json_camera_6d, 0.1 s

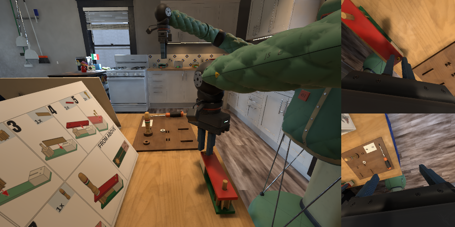R -37 -322 863, 1 94 34, 6 -34 94, 110. L 105 106 462, 1 94 34, -62 -26 74, 21. Camera 327, -1 -94 -34
{"right": {"position": [-0.037, -0.322, 0.863], "rotation": [-0.998, -0.009, 0.057, 0.057, -0.344, 0.937], "gripper": 0.110}, "left": {"position": [0.105, 0.106, 0.462], "rotation": [-0.787, 0.214, -0.579, -0.617, -0.263, 0.741], "gripper": 0.021}}

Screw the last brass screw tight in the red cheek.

{"right": {"position": [-0.037, -0.322, 0.864], "rotation": [-0.998, -0.010, 0.057, 0.057, -0.343, 0.938], "gripper": 0.110}, "left": {"position": [0.104, 0.110, 0.464], "rotation": [-0.787, 0.213, -0.579, -0.617, -0.264, 0.741], "gripper": 0.021}}
